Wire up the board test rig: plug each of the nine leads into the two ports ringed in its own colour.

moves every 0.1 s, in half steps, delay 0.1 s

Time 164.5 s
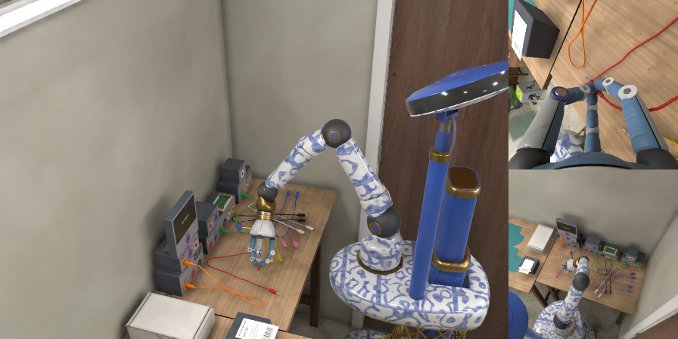C533 R492818597482579441522562576001t500496644i510504647m490504647e561712631

R479496519507562496500m526494483
R477498520505560496500
R476498518505560496500
R477498520505560494500t500504498i474493483
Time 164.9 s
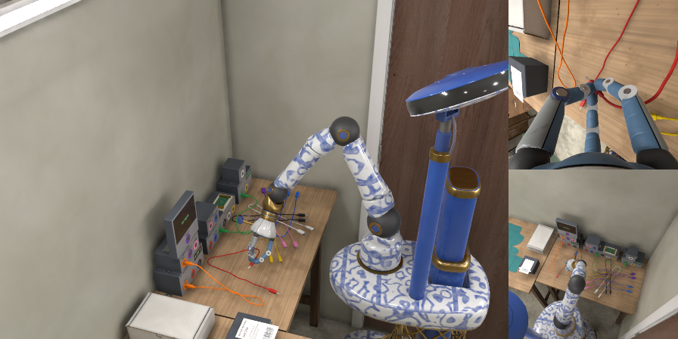C533 R487817601461581457554558561001t500496645i510504647m490504647e566707625

R477500520503560495500
R475500521503560497500
R474502523503562497500
R472502524501562497500t500503498i474494483m527493483
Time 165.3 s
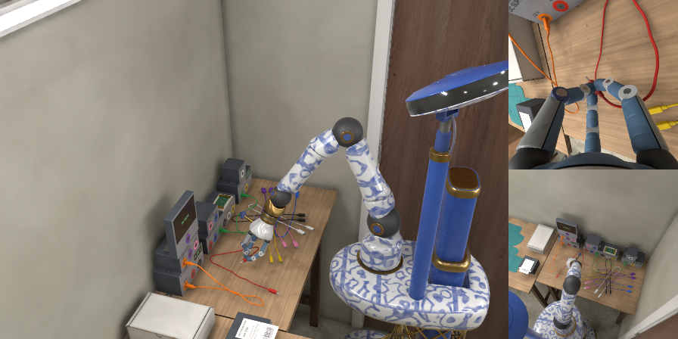C533 R482817607449583478577555533001t500496645i510504647m490504647e568705619

R471506526500560500500
R468508531501560502500
R465512536502560506500
R465518541502550512500i473494483
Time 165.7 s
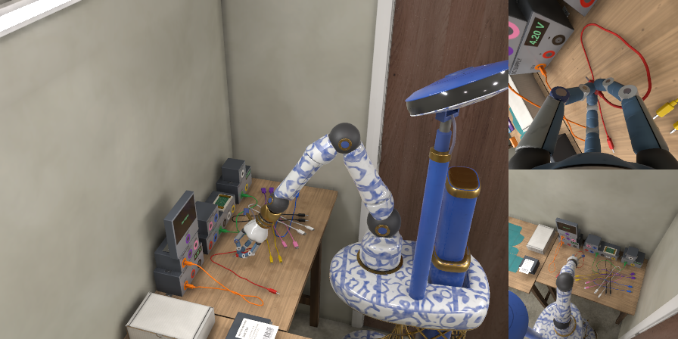C533 R475819613444583501583556497001t500496644i510504647m490504647e564705610

R467526548504542518500e462528552
R464526553505534523500m527494482
R459532551509524529500
R458536553509516529500
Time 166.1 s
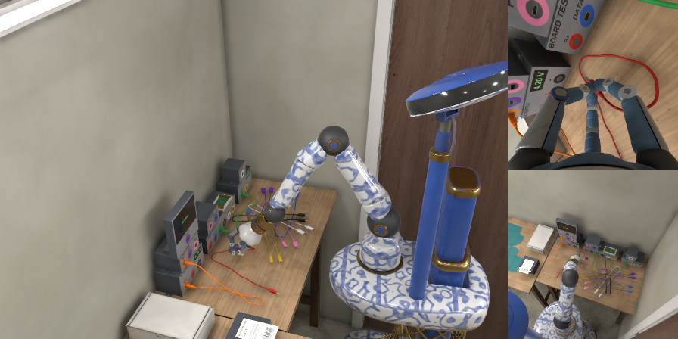C533 R468824624437575521571566477001t500496644i510504647m490504647e556710616

R460532544507510523500
R467524529505504515500
R476516516503502510500
R484510509i473494482
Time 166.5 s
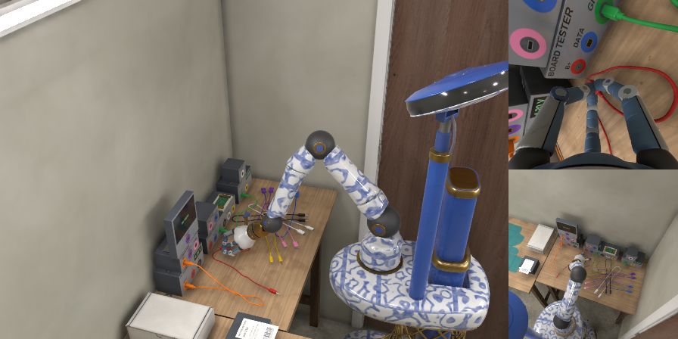C533 R460829633429564528559577475001t500496644i510504647m490504646e547720627

R490504503
Rt500503499
hold
R500500500
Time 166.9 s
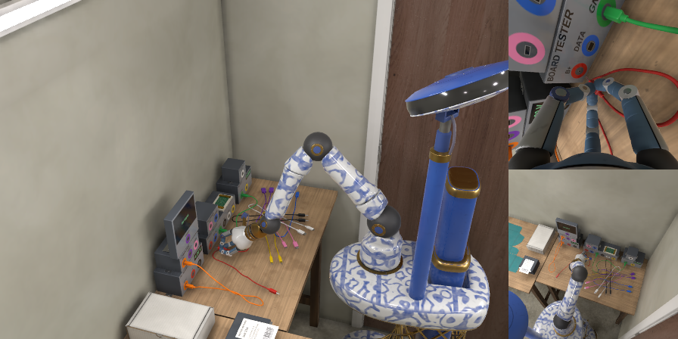C533 R459830633428563529558577475001t500496645i510504646m490504646e545722628

hold
hold
R490496503501498502500
R483492507
R485494507
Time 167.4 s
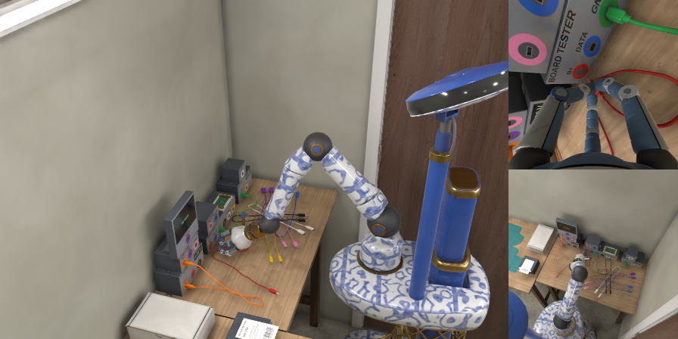C533 R457830634428563528558578476001t500496645i510504646m490504646e545722628

R492496502501500502500
hold
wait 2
R498498501
R495498504
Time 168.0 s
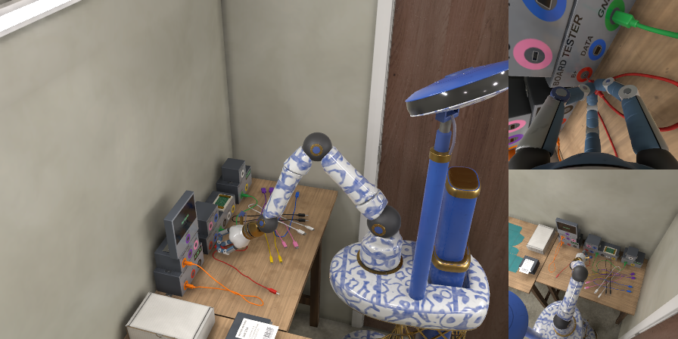C533 R456829634427562528557578476001t500496645i510504646m490504646e545722629

R493498504
R492500502501498502500
R490498503
R490498503
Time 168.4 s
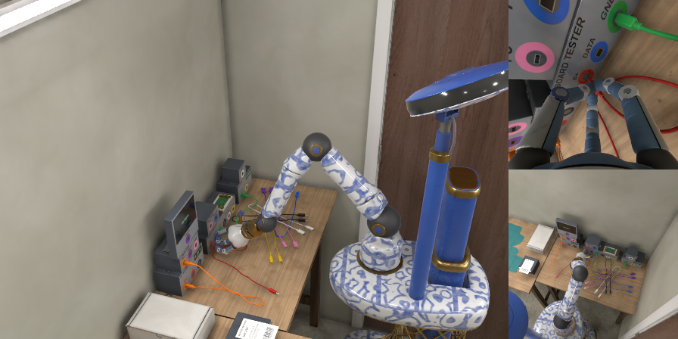C533 R455829635427562528557579477001t500496645i510504646m490504646e545723629

R490498503
R490500503
hold
hold
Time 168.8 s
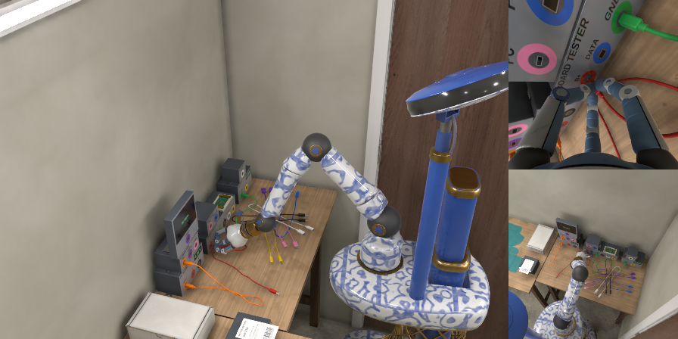C533 R453829635426562528557579477001t500497644i510505646m490505646e544723629

R492500502
R490500503
hold
hold
R494500502
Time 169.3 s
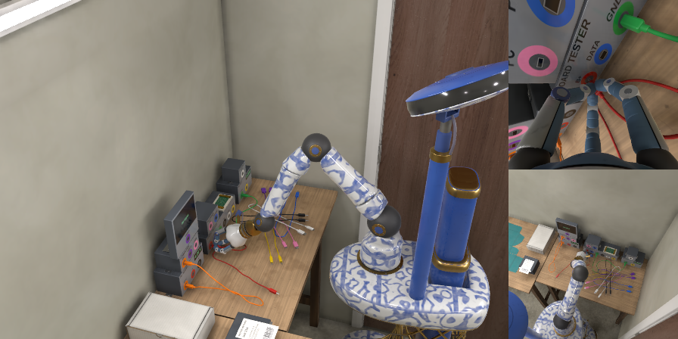C533 R453829636426562528557579477001t500497644i510505646m490505646e544724629

R492500502
hold
R490500503
hold
hold
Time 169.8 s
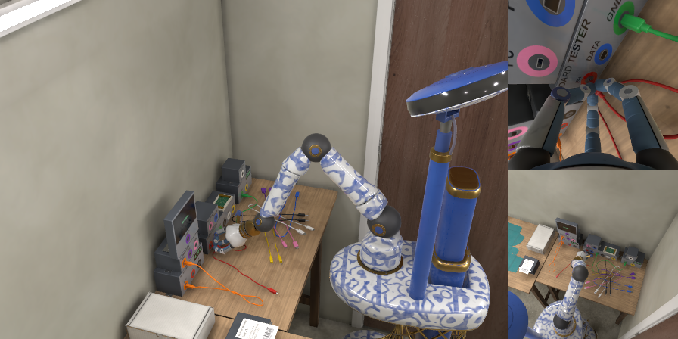C533 R453829636426562528557579477001t500497644i510505646m490505646e544724629

R495500504t500504498i468489476m533489475
R497500503t500507496i470488478m530488477
R498500501t500502498i489496494m511496494
Rt500499500i500501500m500501500
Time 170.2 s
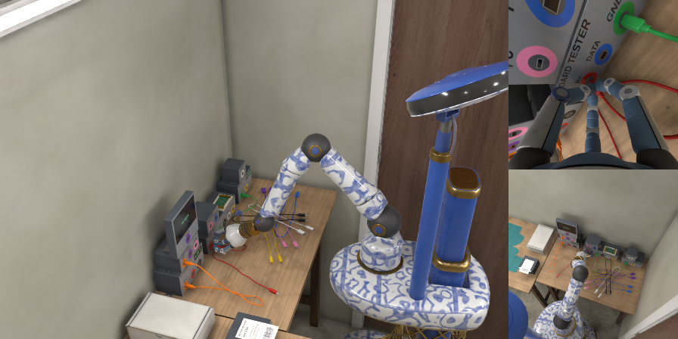C533 R453829636426562528557579477001t500497644i510505646m490504646e544724629

R498498501t500498500i501501500m499501500
R500500500501500502500t500498501i501501500m499501500
R508504499505500509500t500497501i501501500m499501500
R516508497507500517500t500492501i504503500m496503500
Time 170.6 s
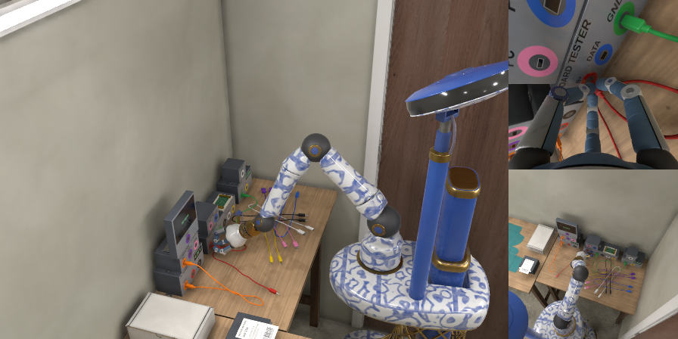C533 R453829636426561528556580478006t500495644i513506647m487506647e544724629

R520512496507500523500t500489501i506505499m495505499
R519512494508500525500t500494501i502502499m499502499
R519512494508500525500t500497501i499500500m501500500
R519510494507500523500t500499501i497498501m503498501
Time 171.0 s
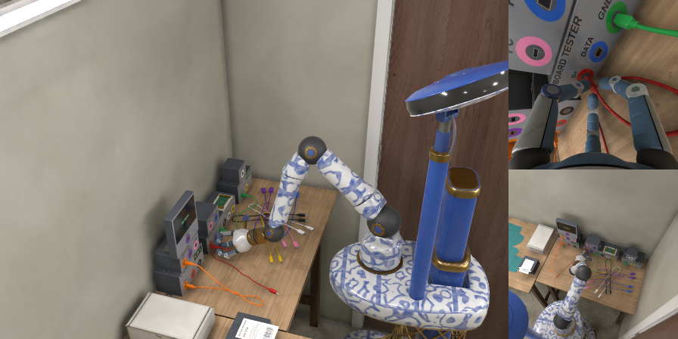C533 R456831635417547531543588482018t500486646i516509646m484509646e541729634

hold
R504502499502500506500i498499500m502499500
hold
Rt500502501i497499500m503498500
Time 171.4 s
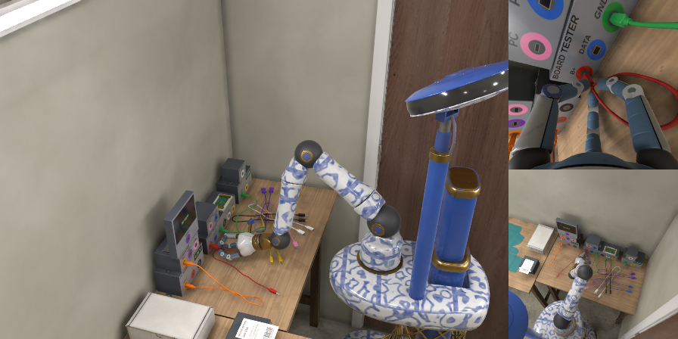C533 R458831634414539532536592485014t500486646i514508647m487507647e538733636

Rt500504501i495498500m505497500
Rt500505500i495497500e504504511
Rt500506500i495497500m505497500
Rt500506500i495497500m505497500
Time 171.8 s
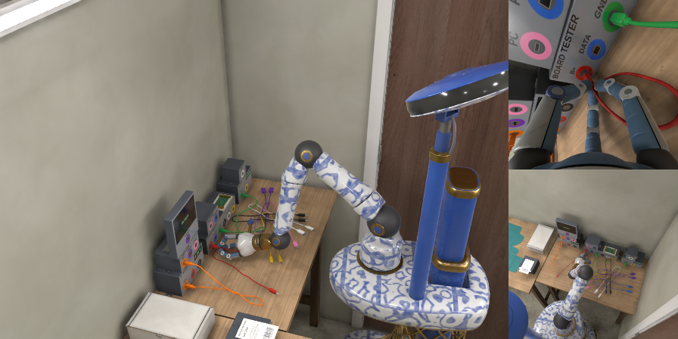C533 R458831634414539533536592485005t500490647i509506647m491505647e539734636

Rt500505500i495497500m506497500
Rt500507499i494497499m506496499
Rt500508498i493496498m503498498
Rt500510495i489493494m512493493
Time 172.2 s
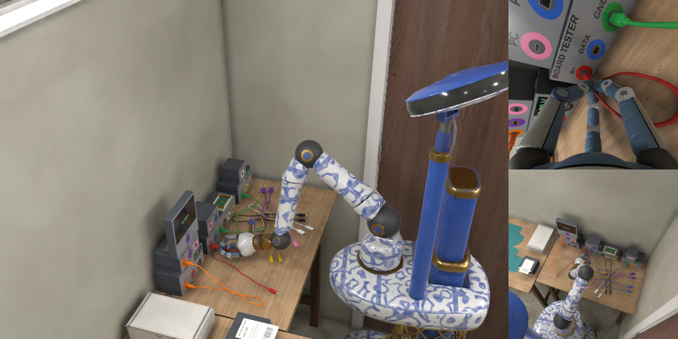C533 R458831634414539532536592485002t500492649i508505649m492505649e539734637

Rt500524485i472483478m529483477
Rt500534473i460476459m541475458
Rt500538468i457475451m544474450
Rt500536472i459476457m542476456
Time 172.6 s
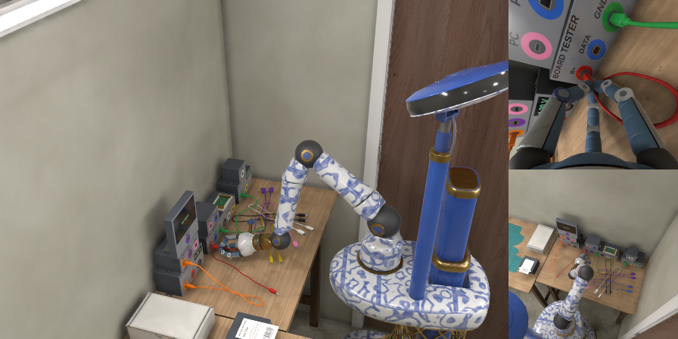C533 R458831634414539532536592485000t500493648i506504648m493504648e539734637

Rt500532476i463478464m538478463e501502508
Rt500528480i468482470m534480468
Ri467482469m534480467
Rt500529479i466481468m535479466e502504508
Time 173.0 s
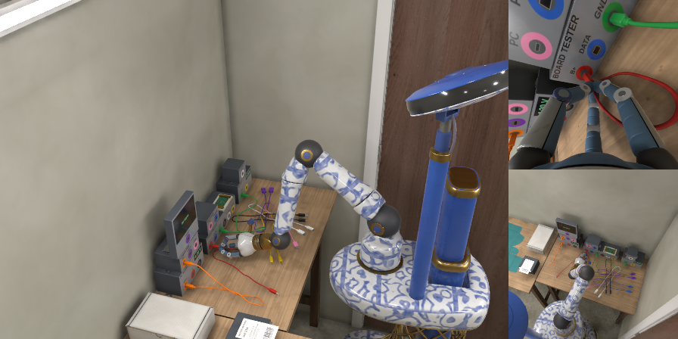C533 R458831634414539532536592485000t500495647i505502647m495504648e539735638

R497498503t500530478i465480466m536478465
R495496504t500531477i464480465m536478463
R489496504t500531476i464479464m537477462
R485498505t500532476i463479463m538477461
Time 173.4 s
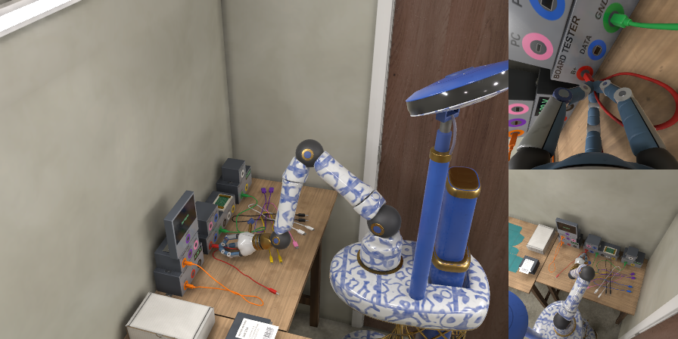C533 R458831634414539532536592485000t500495647i505503647m495504648e539735639

R482500508t500532475i462478461m538477459
R478500509t500532474i462478460m539476458
R474500510500500500500t500532474i461477459m539475457
R472498511t500533474i461477458m540475456
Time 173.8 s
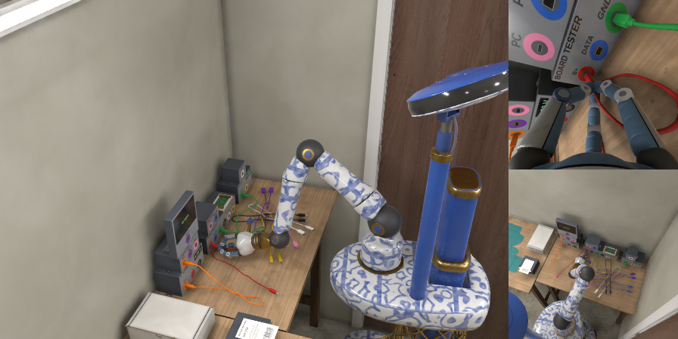C533 R457830634414539532536592485000t500496646i505504647m495505648e539735639

R475498512t500533473i460476456m540474455
R471496515t500533472i460476454m541474453
R471498515i459475454
Rt500532473
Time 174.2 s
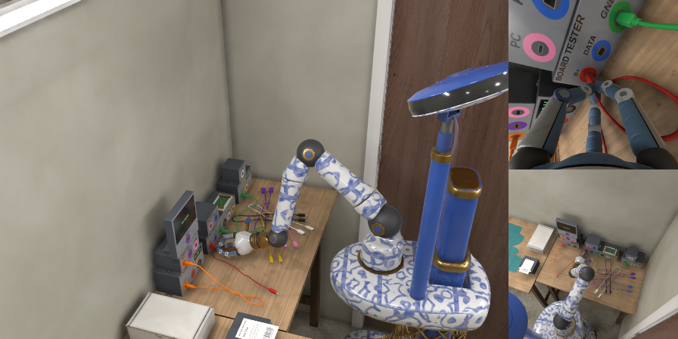C533 R456830634414540531537592485000t500498645i505505647m496507648e540734639

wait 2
R481500512t500528477i462476460m537474459
R487500511t500513489i478485480m522483479
R490498509t500493499i500498496m499496495
R492498509t500486501i509503500m490502499
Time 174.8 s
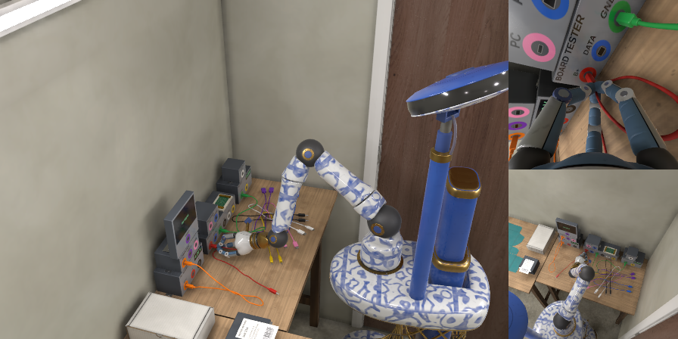C533 R456830634414540532537592485000t500497645i506505646m495506647e540734639

R496498508t500484503i510503501m489503500
R499494504t500483505i511503502m489503502
R508486498t500493502i505501501m496502501
R517474495502498499500t500497500i503502500m497502500
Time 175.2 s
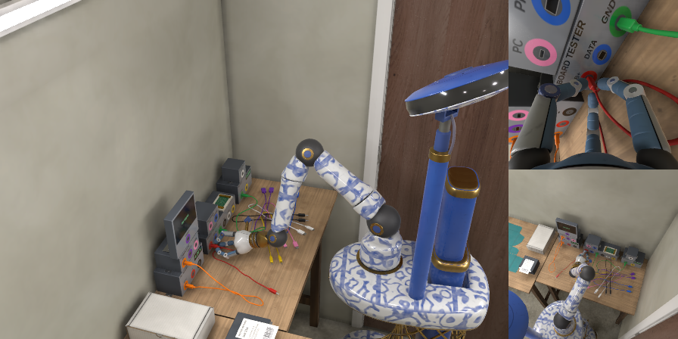C533 R455829635414539532536592485021t500481647i516508647m484509646e540734639

R524468490509494495500t500500499m499501500
R529466487517488488500i500501500
R531468480527478481500
R532470475536470474500
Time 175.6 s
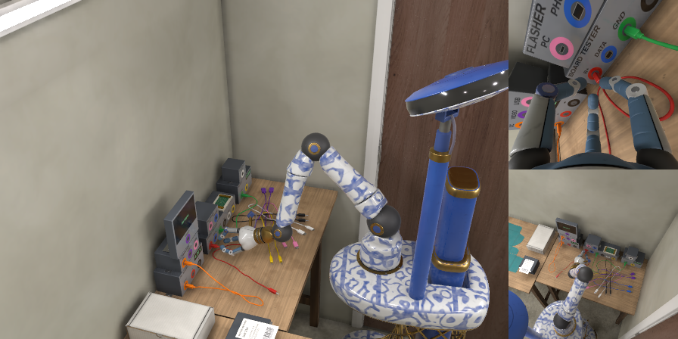C533 R461823632414541530542591495023t500480646i517510647m483510646e544727636

R529474472540466468500
R528474468540466468500
R528476468538464467500
R527480466535462466500
